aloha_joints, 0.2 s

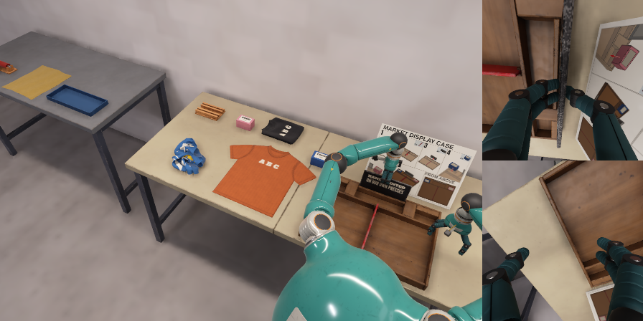R joints 119 52 -69 96 101 -99 -18, 504 -78 970, 0 -1 -100, 0 100 -1, 105, tips 0 -62 146, 12 60 147, -12 61 146. L joints 109 59 -67 59 -85 96 48, 642 277 920, -2 -8 -100, 92 39 -5, 2, tips 0 8 145, 12 -11 146, -12 -11 146. Torso joints 389. Base. Camera -578 -172 2176, 44 55 -71, 78 -63 -1
[1.897, 1.028, -1.177, 1.033, -1.478, 1.682, 0.844, 0.01, 0.000, 0.008, 0.145, 0.012, -0.011, 0.146, -0.012, -0.011, 0.146, 2.070, 0.907, -1.196, 1.667, 1.765, -1.727, -0.322, 0.83, 0.000, -0.062, 0.146, 0.012, 0.060, 0.147, -0.012, 0.061, 0.146, 0.389, 0.000, 0.000, 0.000]

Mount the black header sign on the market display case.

[1.880, 1.067, -1.171, 1.127, -1.489, 1.647, 0.894, 0.00, 0.000, -0.015, 0.132, 0.012, 0.009, 0.137, -0.012, 0.008, 0.137, 2.070, 0.907, -1.196, 1.668, 1.765, -1.727, -0.322, 0.83, 0.000, -0.061, 0.145, 0.012, 0.060, 0.147, -0.012, 0.061, 0.146, 0.389, 0.000, 0.000, 0.000]
